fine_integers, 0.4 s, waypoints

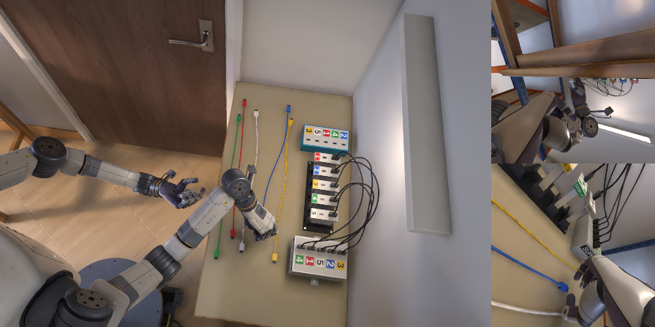R 487 -416 832, -37 -5 -93, 12 -99 0, 16, tips 17 25 106, 17 69 108, 6 44 74, -10 41 66, -22 39 60. L 509 -184 887, 43 -48 76, 34 87 36, 10, tips 15 -29 124, 15 -64 126, 6 -44 74, -10 -41 67, -21 -39 59. Base. Camera 207 -480 2000, 37 17 -91, 50 -86 4
48719,-41602,83198,30550,1908,-5931,1593,1684,2521,10629,1703,6872,10753,614,4355,7391,-988,4052,6618,-2152,3932,5974,50866,-18422,88711,4598,5325,-2460,993,1485,-2915,12443,1537,-6449,12557,629,-4367,7422,-997,-4058,6666,-2141,-3916,5946,0,0,0

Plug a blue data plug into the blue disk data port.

48695,-42082,79270,29918,4674,-5839,1609,1688,2498,10638,1661,6879,10752,609,4362,7345,-990,4057,6625,-2130,3932,5983,50869,-18428,88707,4598,5324,-2460,988,1468,-2914,12441,1526,-6443,12512,621,-4365,7430,-1002,-4070,6656,-2076,-3919,5875,-2,-6,-5
